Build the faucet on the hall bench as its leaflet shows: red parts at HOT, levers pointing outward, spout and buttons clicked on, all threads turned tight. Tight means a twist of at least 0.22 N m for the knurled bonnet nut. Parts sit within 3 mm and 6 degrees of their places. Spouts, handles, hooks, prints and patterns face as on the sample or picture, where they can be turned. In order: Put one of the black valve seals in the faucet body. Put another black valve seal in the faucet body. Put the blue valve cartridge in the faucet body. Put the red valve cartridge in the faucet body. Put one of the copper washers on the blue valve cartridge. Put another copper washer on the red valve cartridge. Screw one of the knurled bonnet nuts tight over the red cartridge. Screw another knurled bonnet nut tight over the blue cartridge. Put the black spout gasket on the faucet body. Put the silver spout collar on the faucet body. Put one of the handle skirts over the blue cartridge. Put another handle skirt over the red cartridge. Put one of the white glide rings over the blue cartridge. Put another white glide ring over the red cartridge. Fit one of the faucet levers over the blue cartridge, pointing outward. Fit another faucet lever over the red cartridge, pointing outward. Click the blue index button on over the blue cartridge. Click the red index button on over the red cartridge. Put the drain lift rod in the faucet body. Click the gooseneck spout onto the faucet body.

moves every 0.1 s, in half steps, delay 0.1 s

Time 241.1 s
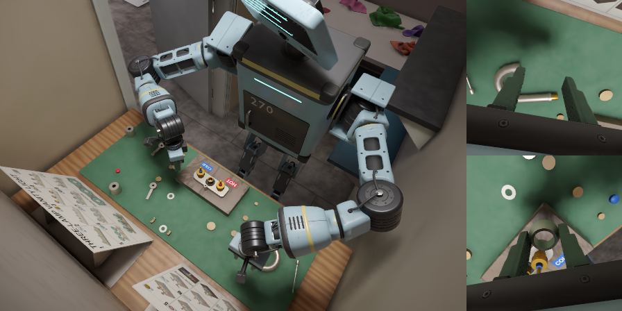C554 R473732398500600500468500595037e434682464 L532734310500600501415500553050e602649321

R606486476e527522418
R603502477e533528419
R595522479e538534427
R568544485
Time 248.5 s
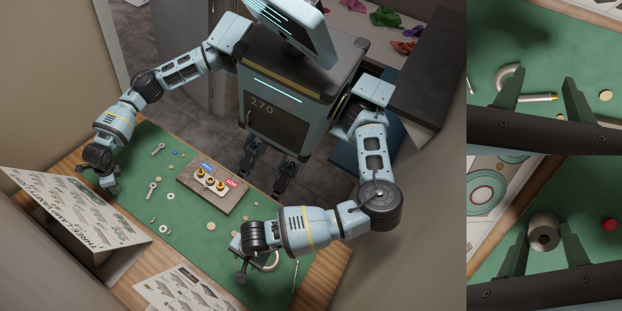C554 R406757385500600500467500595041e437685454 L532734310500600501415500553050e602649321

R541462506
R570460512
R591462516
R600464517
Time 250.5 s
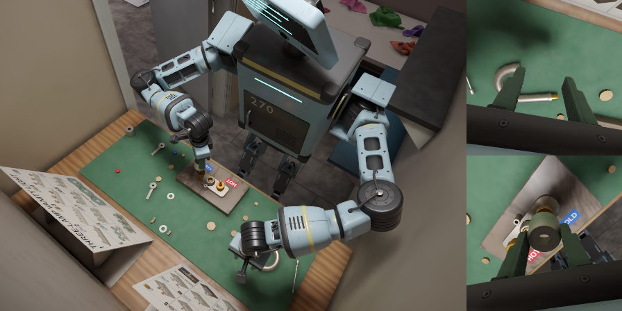C554 R490727399500600500468500595041e437685454 L532734310500600501415500553050e602649321

hold
hold
R500510500
R500524500e500504504
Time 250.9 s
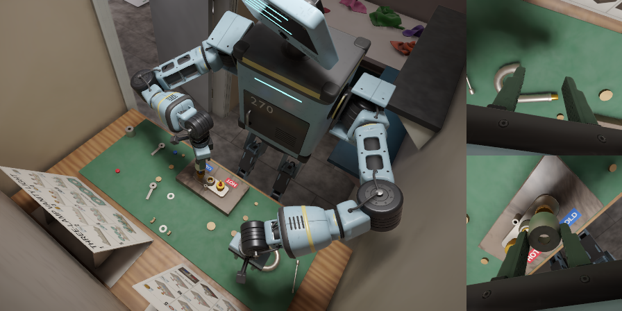C554 R490729399500600500467500595041e438686454 L532734310500600500415500553050e602649321

R500534500
R498536499
R498532499
R499522502
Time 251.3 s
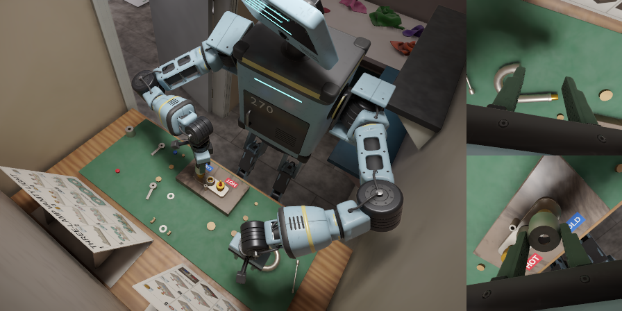C554 R490736399500600500467500595041e438689456 L532734310500600500415500553050e602649321

R500514500
R500508500
R500504500
hold
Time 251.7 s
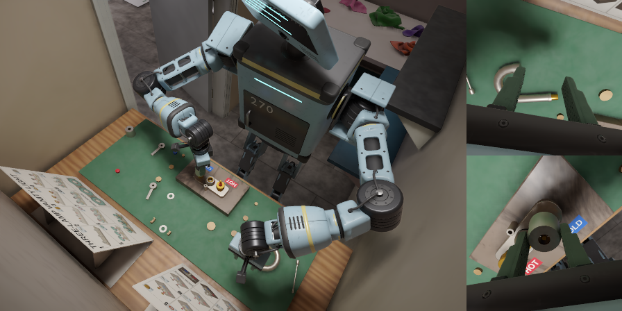C554 R490738399500600500467500595041e438689456 L532734310500600500415500553050e602649321

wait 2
R500510500
R500520500
R500526500
R500526500
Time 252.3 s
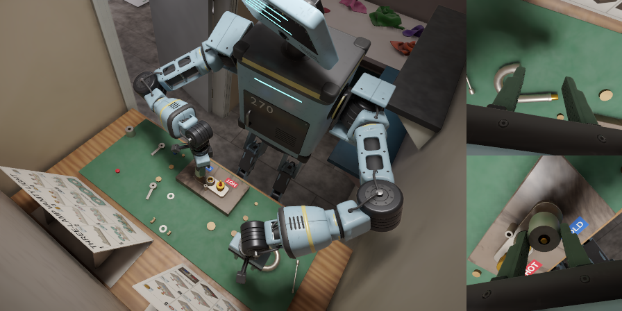C554 R490741399500600500468500595041e439691457 L532734310500600501415500553050e602649321

R502524501
R502516501
R500508500
hold
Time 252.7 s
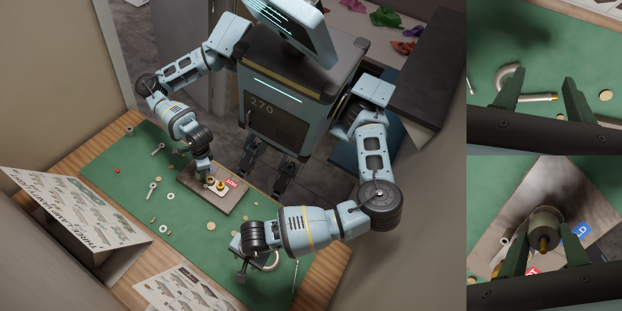C554 R490745399500600500467500595041e440692458 L532734310500600500415500553050e602649321

hold
R500502500500500500510
hold
hold
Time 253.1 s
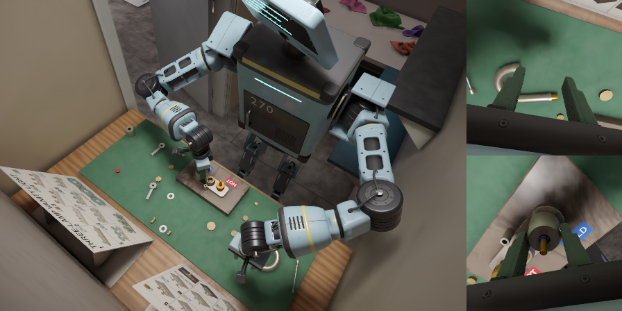C554 R490745399500600500467500595051e440693458 L532734310500600501415500553050e602649321

hold
R500498500
R500486500
R496468502500500500504
R482446510
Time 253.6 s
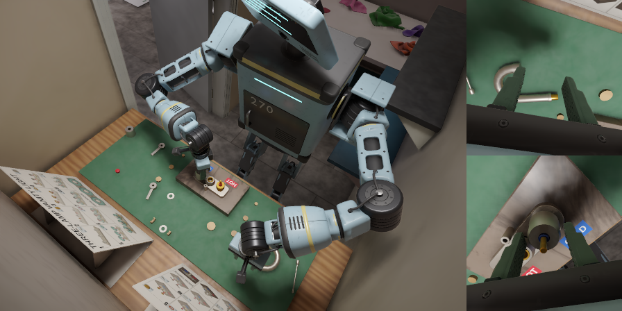C554 R490743399500600500467500595051e439692458 L532734310500600501415500553050e602649321

R466434524
R443450540e470452561
R424478554
R416502561
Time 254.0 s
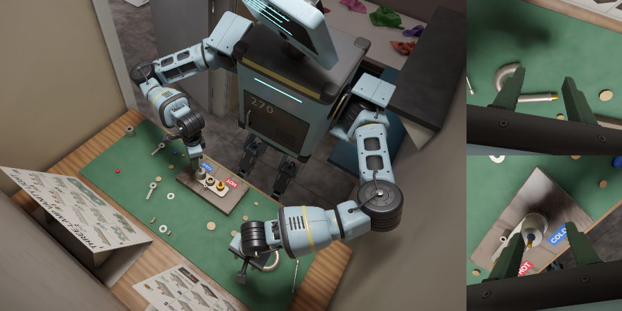C554 R481732405500600500467500595055e435685464 L532734310500600501415500553050e602649321

R415514563
R413518562
R413518562
R414518560
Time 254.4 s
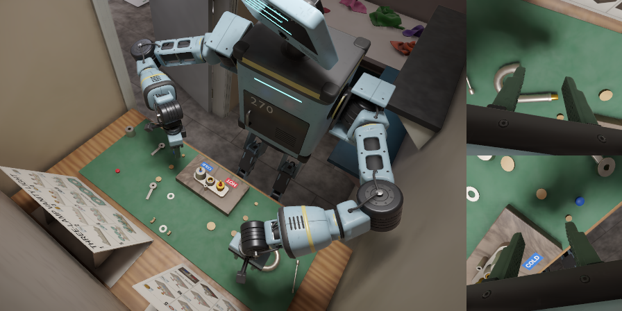C554 R460736420501600500467500594055e433674492 L532734310500600501415500553050e602649321

R414518560
R414518560
R413518562
R413518562
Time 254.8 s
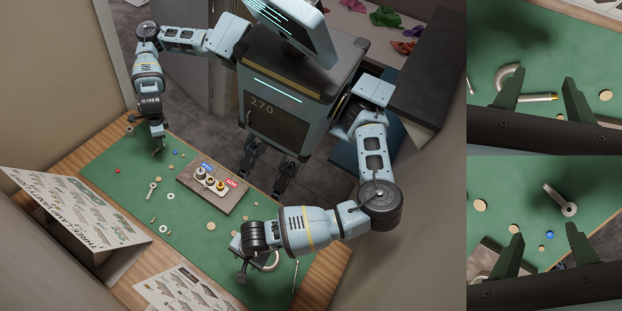C554 R444739432501600500467500594055e435668505 L532734310500600501415500553050e602649321

R416518561
R416518561
R413520562
R414518560
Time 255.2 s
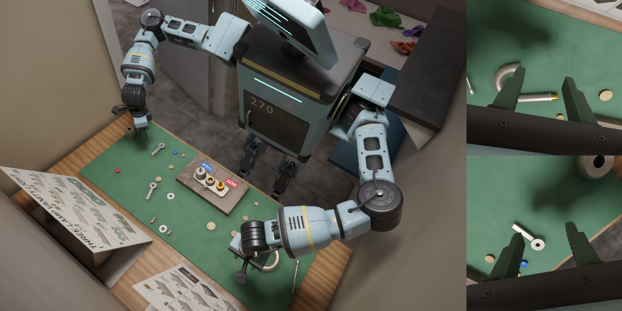C554 R423744446501600500467500595055e439660516 L532734310500600501415500553050e602649321

R418518558
R429518550
R444522541
R466522524
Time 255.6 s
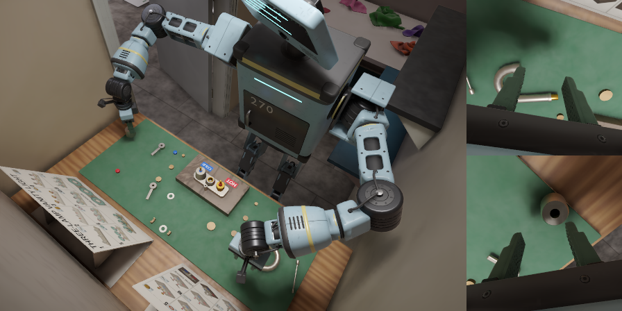C554 R409747456501600500467500595055e440658517 L532734310500600501415500553050e602649321

R487522511
R496514502
hold
hold
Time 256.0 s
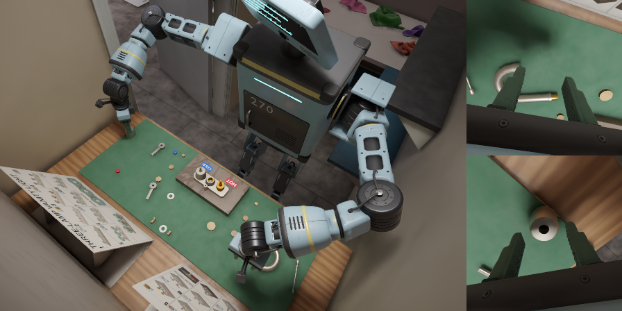C554 R405751458501600500467500595055e440659517 L532734310500600501415500553050e602649321

R501508498
R500518500
R500526500
R498526499
R501522498
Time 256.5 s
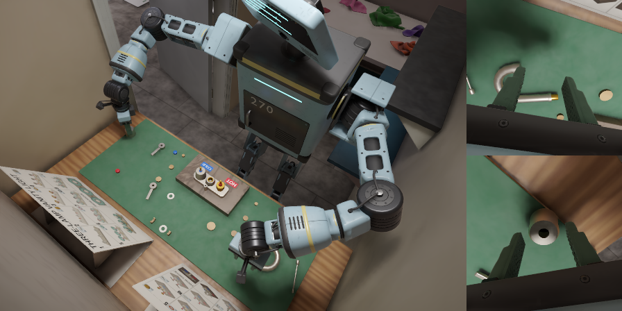C554 R405754458500600500467500595055e440661516 L532734310500600500415500553050e602649321

R502514501
R500508500
R500502500
R500500500
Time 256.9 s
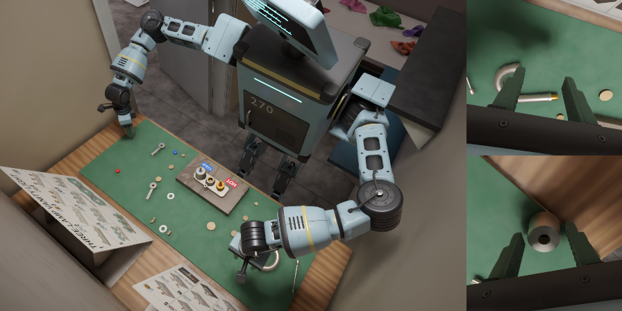C554 R405758458501600500467500595055e439662515 L532734310500600500415500553050e602649321

R500500500500500500481
R500500500
hold
hold
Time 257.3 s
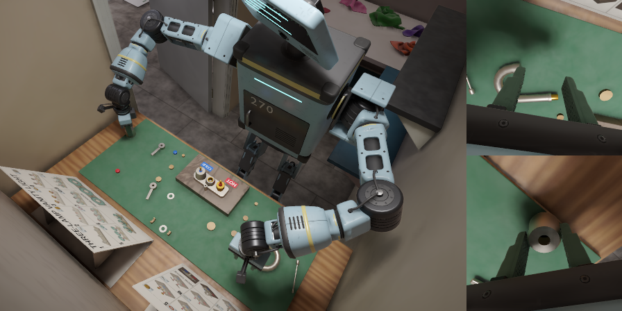C554 R406758458501600500467500595041e439663515 L532734310500600501415500553050e602649321

hold
R500500500500500500494
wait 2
R501484498
R505468496
R524448484
R545440469
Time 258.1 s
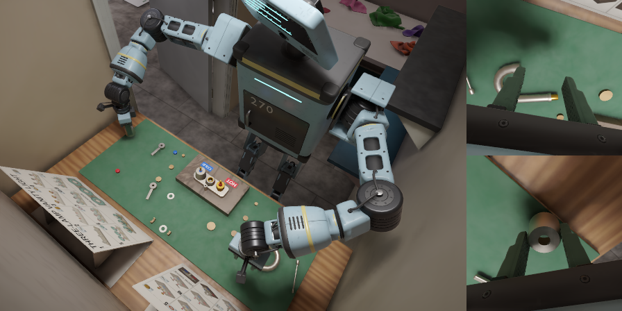C554 R406753458500600500468500595041e440660517 L532734310500600500415500553050e602649321

R566448454
R579464443
R587476438
R588478437
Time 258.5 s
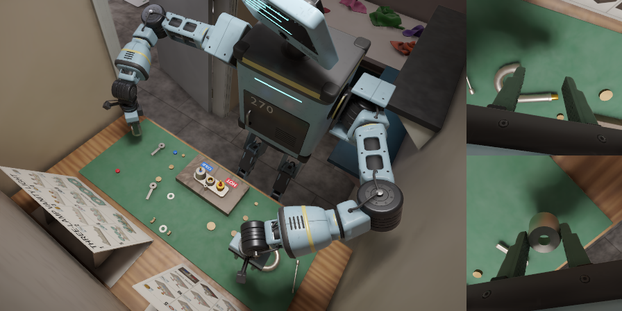C554 R421743447500600500467500595041e439660516 L532734310500600501415500553050e602649321

R587476438
R587476438e482526456
R588476437e480528448
R588476437e480534441
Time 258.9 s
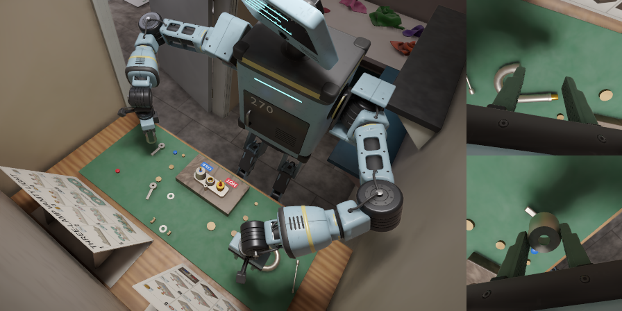C554 R440738434500600500467500595041e436665507 L532734310500600500415500553050e602649321

R587478438e481538432
R587478438e483540421
R587476438e486540412
R587476438e492538401
